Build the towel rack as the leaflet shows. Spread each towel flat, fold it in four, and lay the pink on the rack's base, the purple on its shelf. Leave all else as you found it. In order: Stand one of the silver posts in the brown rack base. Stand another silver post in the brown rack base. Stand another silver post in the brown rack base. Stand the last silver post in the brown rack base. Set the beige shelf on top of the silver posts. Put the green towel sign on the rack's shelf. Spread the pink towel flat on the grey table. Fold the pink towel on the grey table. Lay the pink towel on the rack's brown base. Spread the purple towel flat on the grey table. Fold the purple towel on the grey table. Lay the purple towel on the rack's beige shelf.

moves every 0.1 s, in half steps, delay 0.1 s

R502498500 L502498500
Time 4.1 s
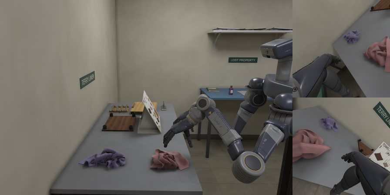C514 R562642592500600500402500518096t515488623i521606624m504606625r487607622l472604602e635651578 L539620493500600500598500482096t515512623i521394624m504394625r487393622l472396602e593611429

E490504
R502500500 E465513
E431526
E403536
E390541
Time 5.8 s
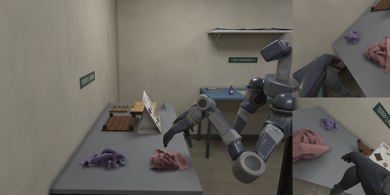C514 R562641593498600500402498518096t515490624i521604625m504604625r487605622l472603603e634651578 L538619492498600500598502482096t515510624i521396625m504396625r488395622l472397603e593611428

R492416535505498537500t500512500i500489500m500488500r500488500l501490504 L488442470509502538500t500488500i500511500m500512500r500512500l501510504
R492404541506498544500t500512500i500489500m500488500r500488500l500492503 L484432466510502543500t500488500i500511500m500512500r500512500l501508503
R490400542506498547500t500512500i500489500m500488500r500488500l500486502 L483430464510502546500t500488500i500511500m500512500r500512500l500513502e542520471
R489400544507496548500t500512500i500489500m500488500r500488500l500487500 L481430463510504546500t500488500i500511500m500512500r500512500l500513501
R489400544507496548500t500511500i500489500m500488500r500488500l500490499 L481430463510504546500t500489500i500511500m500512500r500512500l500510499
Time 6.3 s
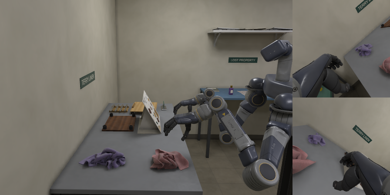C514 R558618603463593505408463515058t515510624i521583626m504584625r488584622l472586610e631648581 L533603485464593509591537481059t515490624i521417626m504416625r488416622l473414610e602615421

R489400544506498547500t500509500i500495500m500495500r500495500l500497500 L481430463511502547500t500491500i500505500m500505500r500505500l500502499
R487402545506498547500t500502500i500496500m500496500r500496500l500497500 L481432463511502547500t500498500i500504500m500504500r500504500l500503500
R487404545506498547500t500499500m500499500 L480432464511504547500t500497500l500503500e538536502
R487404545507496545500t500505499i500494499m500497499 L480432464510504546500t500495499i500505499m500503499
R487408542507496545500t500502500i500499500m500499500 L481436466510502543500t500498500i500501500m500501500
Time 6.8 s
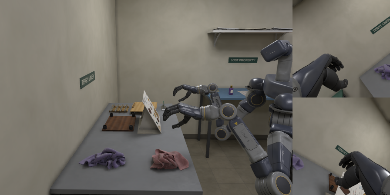C514 R552587616423564508437423508037t515520624i521572626m504573625r488572622l472574609e624644588 L525581473425564520562577485036t515479624i521428626m504428625r488428622l473426609e615627419

R488416539504498543500t500507499i500497499m500498500 L481442468510502540500
R491436528503500533500t500499500i500502500m500500501 L487456477508502531500
R495460518502500520500 L492472486505502523500
R500480508501500510500 L496486493
hold
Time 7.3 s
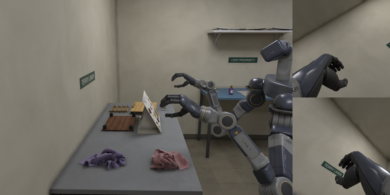C514 R549568624408538509462408504033t515523624i521571625m504572626r488572622l472574609e621641590 L520568467411538524536593490034t515478624i521429626m504428625r488428622l473426609e618631421

Rm500500499
R501500499
hold
hold
L504498502
hold
L504498502
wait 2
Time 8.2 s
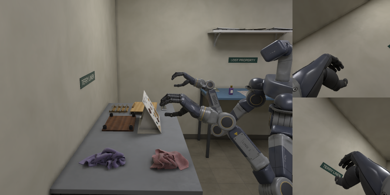C514 R549568624408538509462407504034t515522624i521571625m504571625r488572622l472574609e622641590 L520568467411538525536593490034t515478624i521429626m504428625r488428622l473426609e618631422

L503498500
B501498501
B502493502
B503488503
B504484503
R504500507 B506480504
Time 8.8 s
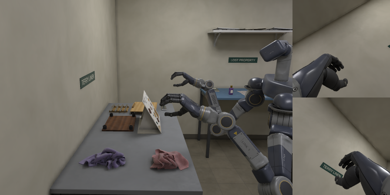C514 R547568626408538509462407503034t515522624i521571625m504571625r488572622l472574609e621641593 L520568469411538524536593490034t515478624i521429626m504428625r488428622l473426609e618631424

B507475506
B509471508
B510467508
B511463509
B512459510
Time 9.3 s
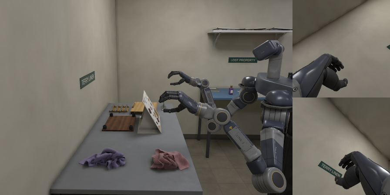C514 R542568641408538506462407502034t515522624i521571625m504571625r488572622l472574609e616641611 L519568483410538521537593491034t515478624i521429626m504428625r488428622l473426609e619631442

B513455511
B514451511
B515448512
B516446513
B517443514
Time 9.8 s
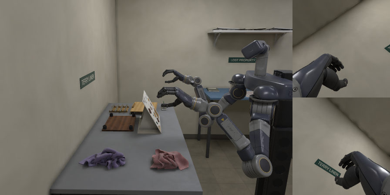C514 R534568664407538502462407501034t515522624i521571625m504571625r488572622l472574609e609641636 L518568505409538517537593493034t515478624i521429626m504428625r488428622l473426609e619631468

B518440515
B518438515
B519436516
B519435516
B520433516
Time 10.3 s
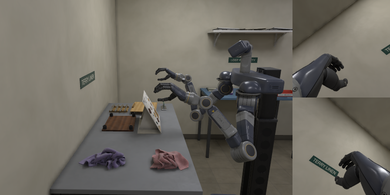C514 R522568688407538497462407499034t515522624i521571625m504572625r488572622l472574609e600641662 L515568529408538512537593495034t515478624i521429626m504428625r488428622l473426609e618631494

B520432516
B521431517
B521430517
B521430517
B521430517
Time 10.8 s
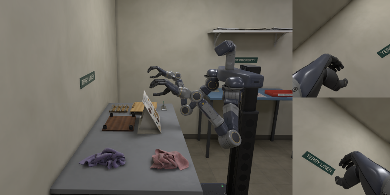C514 R506568718408538491462407496034t515522624i521571625m504571625r488572622l472574609e586641696 L510568558408538506538593497034t515478624i521429626m504428625r488428622l473426609e615631530

B521431517
B520432517
B520433516
B520433516
B519435516
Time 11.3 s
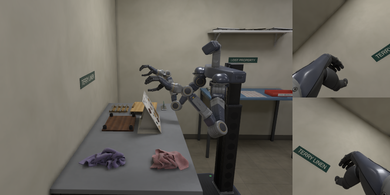C514 R487568749409538484463407493034t515522624i521571625m504571625r488572622l472574609e566641736 L502568590407538500538593500034t515478624i521429626m504428625r488428622l473426609e608631573

B518437516
B518439515
B518442514
B517445513
B515447513
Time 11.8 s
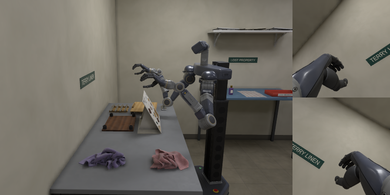C514 R470568773410538479463407491034t515522624i521571625m504572625r488572622l472574609e550641764 L493568615408538494538593502034t515478624i521429626m504428625r488428622l473426609e601631603

B514450512
B514454511
B513458510
B511461510
B510465509
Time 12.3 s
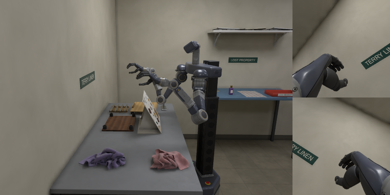C514 R457568789411538475463407490034t515522624i521571625m504572625r488572622l472574609e539641781 L487568632408538491538593503034t515478624i521429626m504428625r488428622l473426609e596631622

B509469507
B508474506
B506478505
B505482504
B504487503
